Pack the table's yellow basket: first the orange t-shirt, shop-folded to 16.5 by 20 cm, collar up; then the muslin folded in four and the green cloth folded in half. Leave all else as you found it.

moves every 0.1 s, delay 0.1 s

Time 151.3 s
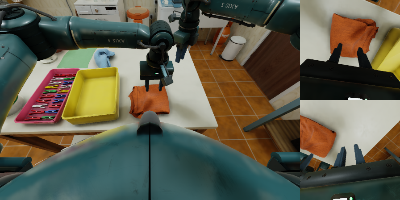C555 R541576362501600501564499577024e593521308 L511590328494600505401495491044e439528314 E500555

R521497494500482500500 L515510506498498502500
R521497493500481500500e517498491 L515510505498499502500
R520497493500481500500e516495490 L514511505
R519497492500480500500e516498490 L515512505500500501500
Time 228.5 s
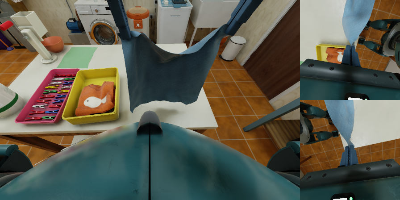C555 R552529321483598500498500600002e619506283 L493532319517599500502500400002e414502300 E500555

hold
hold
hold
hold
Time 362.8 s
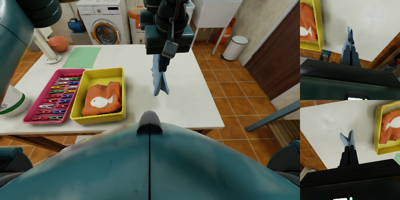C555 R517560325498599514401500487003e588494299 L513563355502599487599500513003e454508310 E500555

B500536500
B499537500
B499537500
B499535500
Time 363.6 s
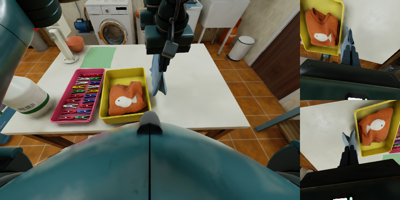C555 R517560325498599514401500488003e590494299 L513563355502599488599499513003e456508310 E500555

B499515499
B500509500
hold
hold
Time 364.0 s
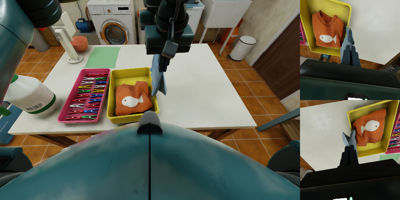C555 R517560325498599514401500488003e590494299 L513563355502599488599499513003e456508311 E500555

hold
hold
hold
hold
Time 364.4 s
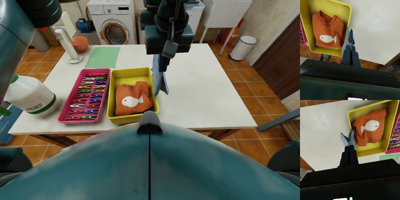C555 R517560325498599514401500487003e589494299 L513563355502599488599499513003e455508310 E500555

hold
hold
hold
hold
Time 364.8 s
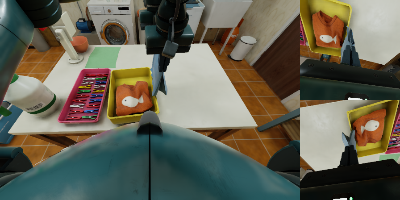C555 R517560325498599514401500488003e590494299 L513563355502599488599499513003e456508310 E500555

hold
hold
hold
hold
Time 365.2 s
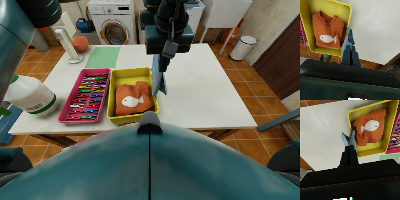C555 R517560325498599514401500488003e590494299 L513563355502599488599499513003e456508310 E500555

hold
hold
hold
hold
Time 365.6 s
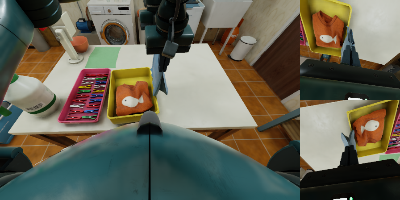C555 R517560325498599514401500487003e590494299 L513563355502599488599499513003e456508310 E500555

hold
R498500500 L498500500
R495500499 L495500499
R492500499 L492500499
R488500499 L489500499
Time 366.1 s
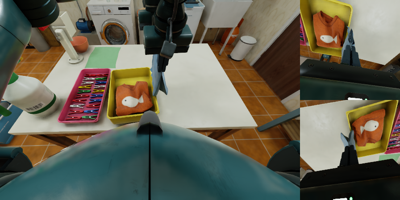C555 R515560325498599514401500488003e589494299 L511563354502599488599499513003e454508310 E500555

R485499499500500499500 L485500499500500499500
R482499498 L482500498
R478500497 L478499498
R476500497500500499500 L476499497
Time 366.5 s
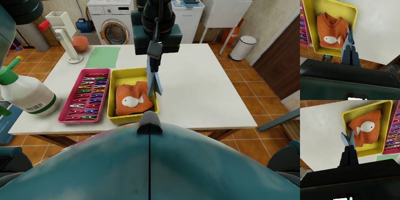C555 R509560324499599514401501488003e583493301 L505563354503599488599498513003e448507310 E500555

R473500497 L473500497500500499500
R470500496500500499500 L470501496
R467500496e466497502 L467500496500500499500
R465500496500500499500 L466500496500500499500
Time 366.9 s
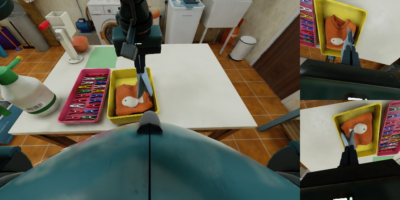C555 R497560323501599514401503488003e572493303 L493563353504599488599497513003e436506309 E500555

R464501495 L464501495500500499500
R463502495500500499500 L462502495500500499500
R464502495 L463502495
R466503495 L467503495500500499500
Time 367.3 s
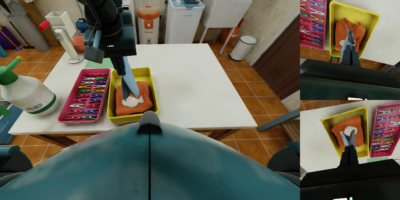C555 R482560321503599514401504488003e556493304 L478564351506599489599496513003e422506305 E500555

R473504496 L473505496
R479507498 L479507497
R485511499 L485511498500500501500e490501495
R488516498500500501500 L489516499499500502500
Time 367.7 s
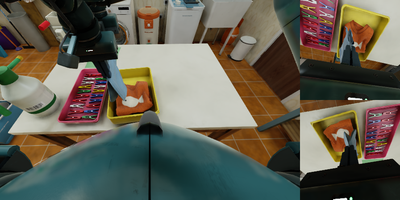C555 R471563320503599514401504488003e544496303 L467566349507599489599495513003e412507301 E500555

R494517499500500502500 L494517500499500502500
R499517500500500503500 L498518500500500503500
R503516500499500504500 L503516501500500504500
R506515500499500504500e511504505 L507515501500500504500
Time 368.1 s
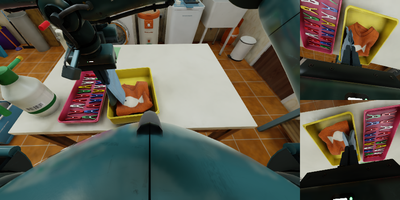C555 R469570319500599514401501488003e542499304 L465573349503599488599499513003e411509301 E500555

R510513501499499505500e516502505 L510513501499501505500
R513511502500499505500 L512512501499501505500
R517510502499499505500 L516510502500501506500
R519510502499499505500 L519510503500500506500
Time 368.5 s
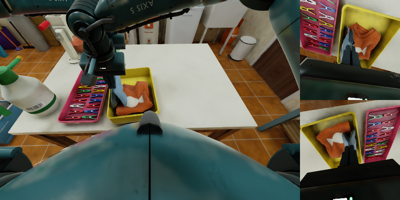C555 R473575320493599513401494487003e548501307 L469579350496599487599506512003e417510304 E500555

R519512503499499506500 L520512503499500506500
R519513503500500506500 L519513503499501505500
R519514503500500506500 L519514503500501506500
R519515503499499505500 L519515503500501506500
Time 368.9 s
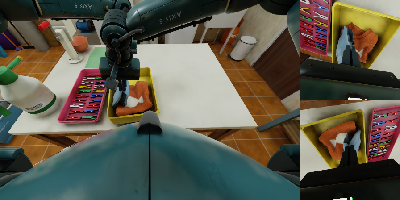C555 R481580321484598512402486486003e560503309 L478584351488598486599514510003e427512309 E500555

R520517503499499505500 L519516503499501506500
R520517503499499506500 L519517503499500505500
R520518502500500505500e525508500 L520518502500500505500
R519518502500500505500e523508499 L520518502500501505500
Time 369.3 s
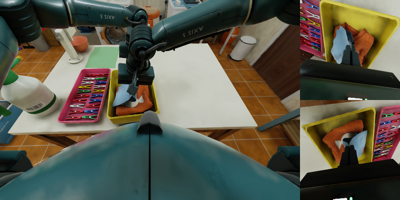C555 R490587322476597510404478485003e571507310 L486591352480597485597522510003e439516312 E500555

R518518502500499505500e522510499 L518518503500501505500
R517517502499499505500 L516518503499501505500
R514516502499499504500 L514516502500500504500
R512514502500500503500 L512514502500500504500
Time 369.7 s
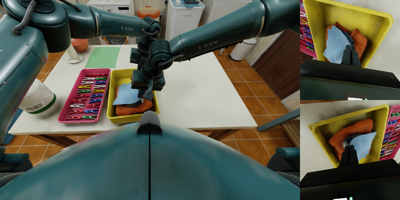C555 R497594323469595510406471484003e581511310 L493598353473595485595529508003e452522314 E500555

R509512501500500503500 L508512501500500503500
R508510501 L507510501500501503500
R505509501499499502500 L506508501500501502500
R504507501500500502500 L505507501500501502500
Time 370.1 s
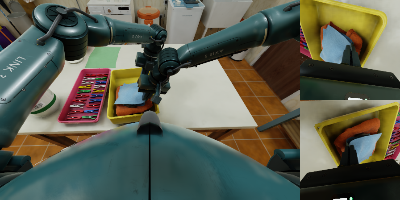C555 R501599323466594509407468484003e586515310 L497603353468594485594533508003e459527314 E500555

R503506501500500502500 L503507501500500502500
R503505500 L502505500
R502504500500500501500 L501503500500500501500
R501502500500500501500 L501502500
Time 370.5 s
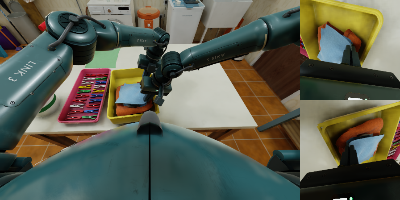C555 R502602324464593509408465484003e588518309 L498605353467593485593535508003e463530313 E500555

hold
hold
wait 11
R502502500 L501501500499500501500
R504503501500500499500 L502502501
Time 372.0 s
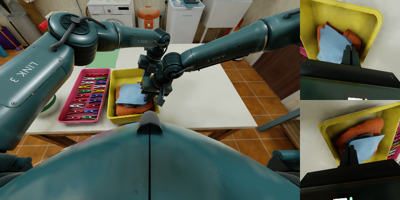C555 R502602324463592509408465484003e589518309 L498606353466593485593535507003e464530313 E500555

R505503501
R504503501500500498500 L502501500
R504503500 L502501500
R504503500500500498500 L503502500
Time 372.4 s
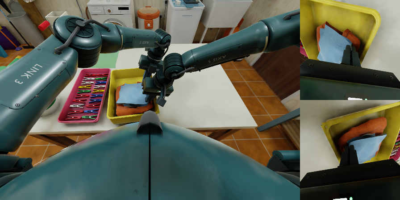C555 R504603324464593509407466484003e589518309 L499606353465592484593536507003e466532313 E500555

R503502500
hold
hold
hold
R500500500500500500512 L500500501500500499512
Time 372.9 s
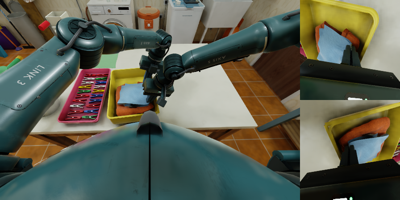C555 R505604324466594509407468484003e589518309 L500607353465592484593536507003e467532313 E500555

R499500500
R498500500500501499500 L500499500500500498500
R498499500501501498500 L500499500500500498500
R499498500501500497500 L500499500500499498500
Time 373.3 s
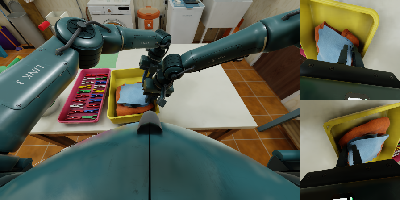C555 R505604324467594509406468484015e589518309 L500607354467593484594534507015e466532313 E500555

R500498500501500497500 L500498500500499497500
R500496500500501497500 L501495501501500496500
R501493500500501497500 L502492501501500496500
R501488500500500496500 L503489500500499496500
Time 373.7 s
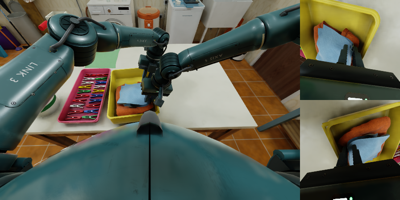C555 R504603324471595510405473485015e586516310 L500606354471594484595530508015e463531314 E500555

R502485500501500495500 L504485500500499496500
R502482500501501495500 L503481500501499495500
R501479500501501494500e492482497 L502478500501499494500
R500477500500501493500e490479496 L500477500501499493500
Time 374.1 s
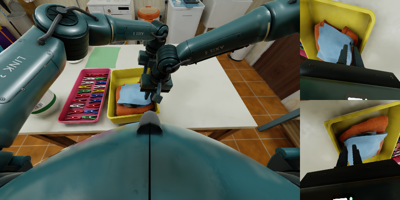C555 R505597324477597511403479485015e585512309 L501600354477596485597524509015e459526314 E500555

R500477500500501493500 L499477500501500493500
R500481500500501495500 L499481500500500494500
R500487500501500496500 L500486500500500496500
R501494500 L500493500
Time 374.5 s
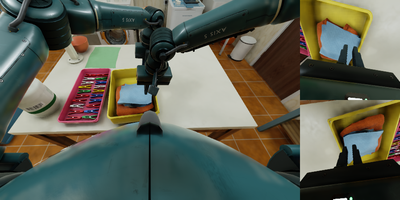C555 R505588324486598512402488487015e581504307 L501591354487598486598515510015e452520314 E500555

R500498500
hold
L500500500
R500500500500500500527 L500500500500500500540
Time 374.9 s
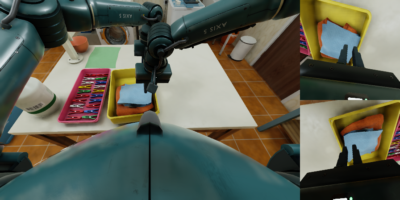C555 R505586324488598513401490486015e580503307 L501589354488598486599513510015e451519314 E500555

R501500500 L499499500500500500540
L497498501501500500540
R502499500 L495496501501500499540
R503499499500501499500 L493495502502500498540
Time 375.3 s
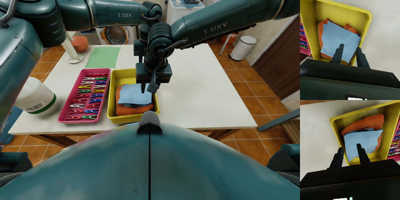C555 R505586324488598513401490486042e580503307 L500588354488598487599513510040e450519314 E500555

R504498498 L491494503502500498540
R504498497500501499500 L488494505503501498540
R506497497500501499500 L485494506504501498534e484491498
R508497497500502498500 L482494508504501497500e480490496
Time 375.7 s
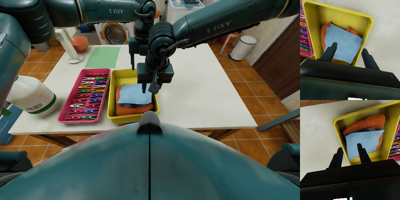C555 R507585323489599513401491488042e581502306 L496586356491599490599510510076e445517313 E500555

R510497497 L478494511504501497500
R511498496500501498500 L475496513505501497500
R512498496500502498500 L474496515505501497500
R513498495500502498500 L474497516505501496500
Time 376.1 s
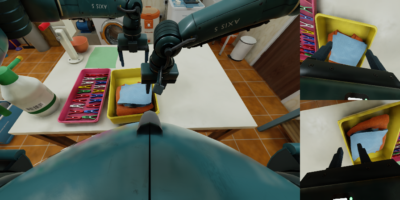C555 R511584321492599513401493490042e584501305 L487584360495600497599505509097e436514312 E500555

R513499495 L472499517505501497500
R514499495500501499500 L471501518506501498500
R517500495500502498500 L467503523507502499500
R520500494500502498500 L463506527507502499500
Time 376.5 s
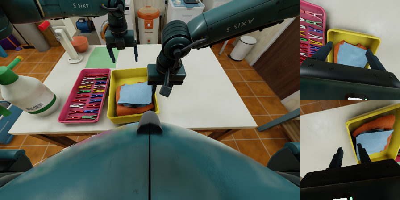C555 R517584319494599514400495492042e588500303 L475583368499600505600500507097e427514310 E500555

R522500493500502498500e516495490 L459509532507501500500
R524500493500502498500e517495489 L458512535508501501500
R524500493e519497489 L459514535508501501500
R524500494500502499500 L460515535508501501500
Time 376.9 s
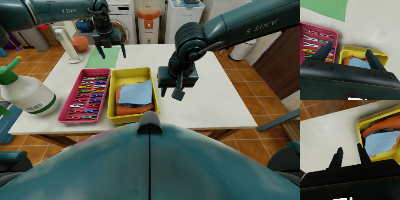C555 R527584316497599514400498495042e594498299 L458587382499599515600500505097e421519309 E500555

R522500495500502498500 L465516531508502501500
R519501495500502498500 L470516527507502500500
R515500496 L477516521506501500500
R513500498 L483515516505500500500
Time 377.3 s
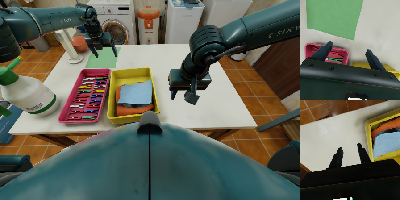C555 R535584314499599514400499498042e602498295 L444594394500597525600500503097e421526310 E500555

R512501498 L487515512504500501500
R511501498 L488515511503500501500
R510501499 L490517510503500500500
R509501499 L490517509
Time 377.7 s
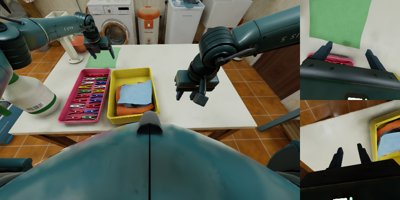C555 R540584313499599514400499497042e607499292 L439601399499596530600500502097e422532310 E500555

R507502499 L492516507502500500500
R506502499 L494515506502500500500
R504501500 L496513504502500500500
R503501500 L497512503
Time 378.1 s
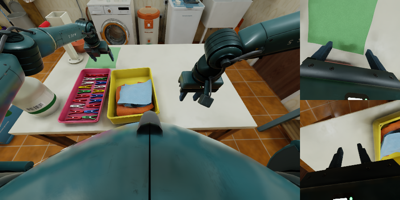C555 R543585313499599514400499498042e610501290 L435608402500595532600500502097e425537311 E500555

R502501500 L498509502501500501500
L499509501501500501500
L500506500501500500500
R500500500 L500504500
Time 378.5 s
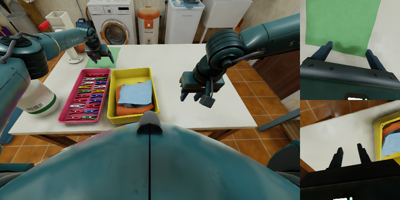C555 R544585313499599514400499497042e611501289 L435612402499594533600500502097e426540311 E500555

hold
hold
hold
L497503500
L495505500501500500500
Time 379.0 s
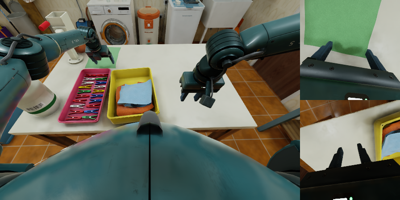C555 R544585313499599514400499497042e611501289 L435612402499594534600500502097e426541311 E500555

L494507500
L494506501
L496504501
L499501500
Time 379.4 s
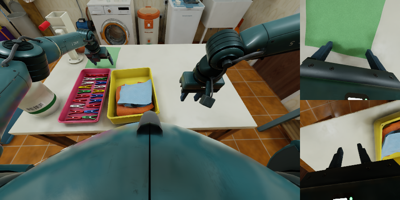C555 R544585313499599514400499498042e611501289 L433615402499594534600500502097e426543311 E500555

hold
hold
hold
L500501501
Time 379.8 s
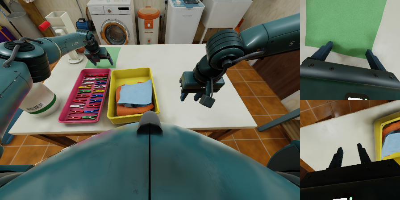C555 R544585313499599514400499498042e611501289 L432615402499594534600500502097e426543311 E500555

L500502501
hold
L500502501
L500503501
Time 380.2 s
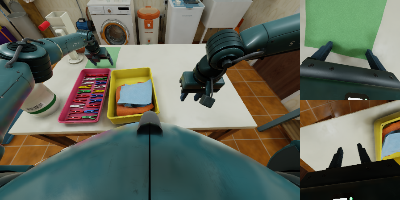C555 R544585313499599514400499498042e611501289 L432616403499594534600500502097e427544311 E500555

hold
L500502501
L500502501
L500503501
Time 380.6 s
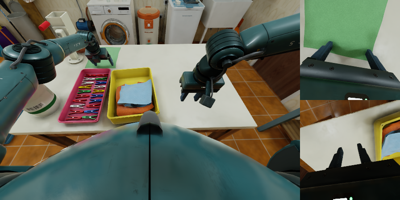C555 R544585313499599514400499498042e611501289 L432617403499594534600500502097e429545312 E500555

L500502501
L500502501
hold
hold
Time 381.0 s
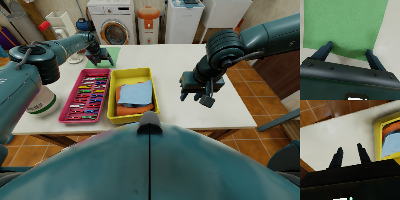C555 R544585313499599514400499498042e611501290 L432617404499594534600500503097e431546312 E500555

hold
L500503500500501500500
L500503500500501501500
hold
L500504500
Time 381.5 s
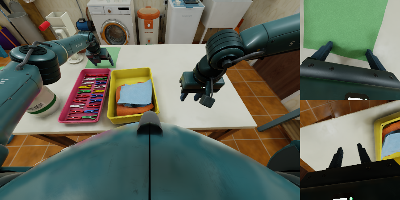C555 R544585313499599514400499498042e611501290 L432617404498594535600501502096e431546312 E500555

hold
hold
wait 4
B500498500
B500493500
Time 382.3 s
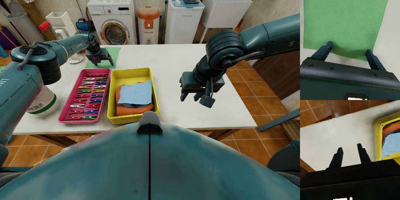C555 R544585313499599514400499498042e611501290 L432617404499594535600501502096e431546312 E500555

L500504500 B500486500
B500479500
B501473500
B501469500
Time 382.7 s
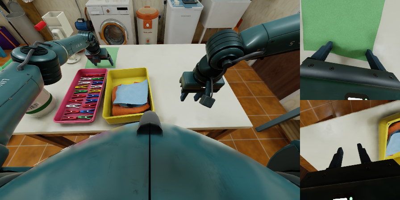C555 R544585313499599514400499498042e610501290 L432617404499594535600501502096e430546312 E500555

B501466500
B500465500
B500466500
B500468500
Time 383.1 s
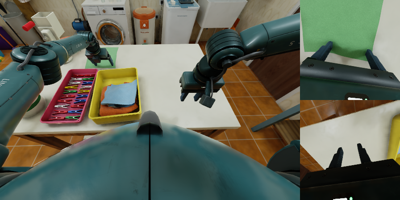C555 R544585313499599514400499498042e609501290 L432617404499594535600501502096e430546312 E500555

B501472500
B501478500
R500500501500501499500 B500485500
B500491500
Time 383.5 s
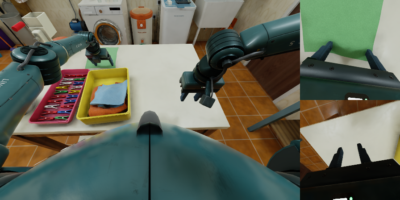C555 R543585313499599514400499498042e610501289 L432617404499594535600501502096e430546312 E500555

R499500500
hold
hold
hold
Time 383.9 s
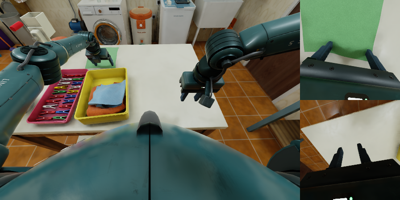C555 R544585313500599514400500498042e611501290 L432617404499594535600501502096e432546312 E500555

hold
L501501501500500500500
L503502501500501500500
L507502501
L514503499500502500500
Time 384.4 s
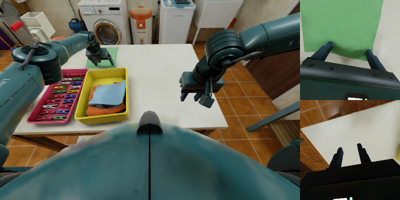C555 R544585313500599514400500498042e611501290 L433617404499594535600500501097e432546312 E500555

L520503499500504500500
L525503498500505500500
L530504498501506500500
L535504497501507500500
